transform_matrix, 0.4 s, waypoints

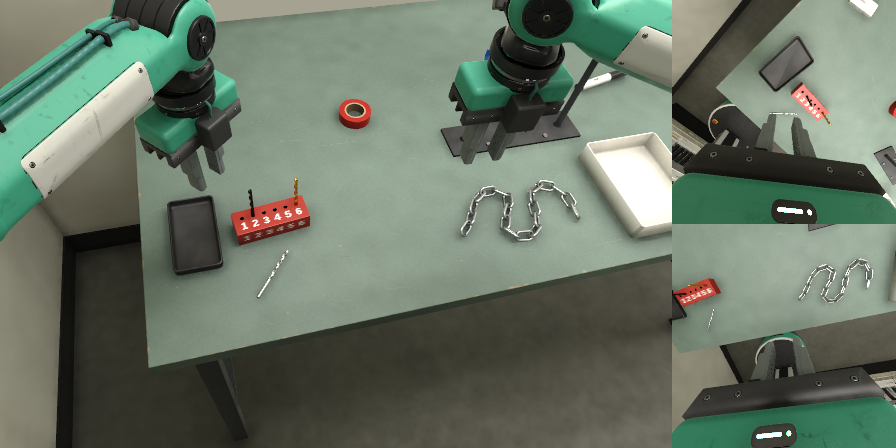R 654 -156 258, 0 0 -100, -3 -100 0, 26. L 731 173 202, -3 -3 -100, 66 -75 0, 24. Camera 303 147 715, 52 -19 -83, -25 -97 6
right matrix: 0.999 -0.032 0.000 0.654 -0.032 -0.999 -0.002 -0.156 0.000 0.002 -1.000 0.258; gripper: 0.026
left matrix: 0.753 0.657 -0.030 0.731 0.657 -0.754 -0.033 0.173 -0.044 0.005 -0.999 0.202; gripper: 0.024

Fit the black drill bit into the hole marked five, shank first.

right matrix: 0.999 -0.047 0.000 0.654 -0.047 -0.999 -0.002 -0.147 0.000 0.002 -1.000 0.257
left matrix: 0.532 0.846 -0.034 0.775 0.844 -0.533 -0.053 0.120 -0.063 -0.001 -0.998 0.130
